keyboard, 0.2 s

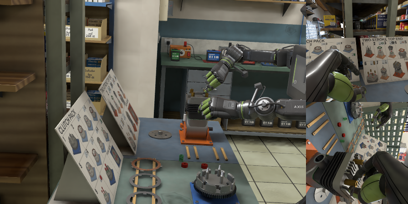R 257 389 1621, -67 74 6, -8 0 -100, 4, tips 15 32 124, 16 57 126, 6 44 74, -10 40 66, -21 39 60. L 209 395 1283, -46 63 63, 86 48 14, 15, tips 15 -26 124, 15 -68 125, 6 -43 74, -10 -40 66, -21 -39 60. Base. Camera 611, 1 27 96, 100 -5 0

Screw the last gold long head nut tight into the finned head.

R> e7 x4 thumb 4 30 -17 index 7 -29 -18 middle 1 0 -3 ring 0 0 -3 little 0 0 -2
